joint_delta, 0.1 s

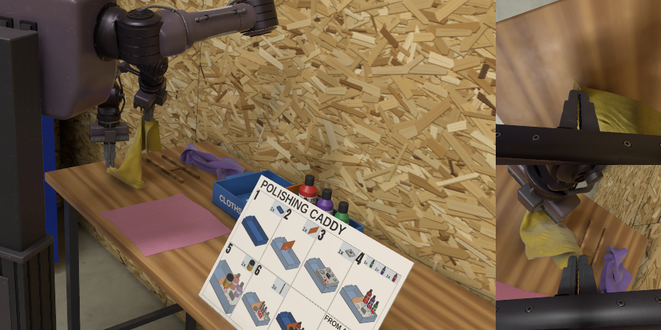R joints 101 37 -116 125 -51 -26 78, 441 -48 211, 41 26 -88, 91 -1 42, 2. L joints 82 21 -118 91 -57 -5 17, 420 68 44, -5 -6 -100, 62 -79 1, 2. Torso joints 878. Base. Camera -1156 -914 846, 87 30 -39, 36 -93 8

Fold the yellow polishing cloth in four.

R506493508494483513514498 L521541518530491509515498 B500500500
